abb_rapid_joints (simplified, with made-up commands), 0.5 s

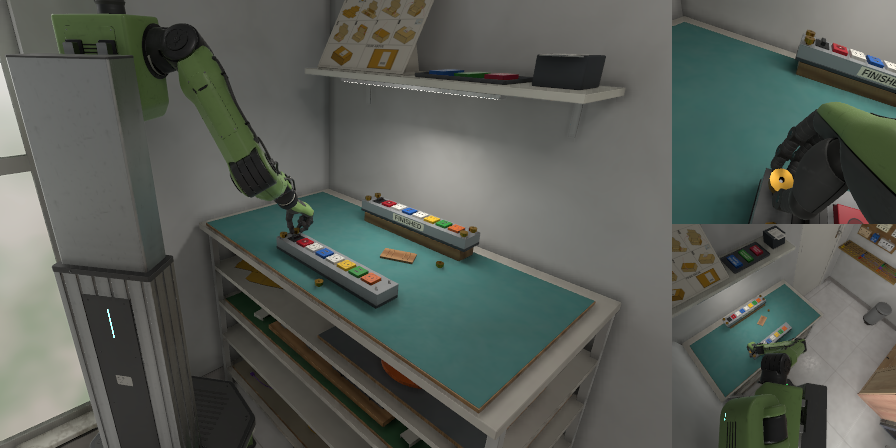R joints -32 35 106 -43 80, 320 -358 894, 17 22 -96, 68 -73 -4, 17, tips 9 30 124, 25 61 125, 5 62 124, -10 44 55. Torso joints 906. Base. Camera -959 -710 1483, 90 15 -40, 17 -98 1
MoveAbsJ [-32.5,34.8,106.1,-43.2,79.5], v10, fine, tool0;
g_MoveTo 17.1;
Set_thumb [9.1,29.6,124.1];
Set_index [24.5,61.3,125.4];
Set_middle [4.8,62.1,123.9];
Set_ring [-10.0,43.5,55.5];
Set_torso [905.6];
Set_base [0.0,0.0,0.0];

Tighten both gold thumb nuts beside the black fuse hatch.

MoveAbsJ [-32.5,34.9,106.0,-43.2,79.8], v10, fine, tool0;
g_MoveTo 29.4;
Set_thumb [13.4,25.8,124.1];
Set_index [23.6,68.1,125.5];
Set_middle [5.8,70.8,124.9];
Set_ring [-10.0,42.5,60.5];
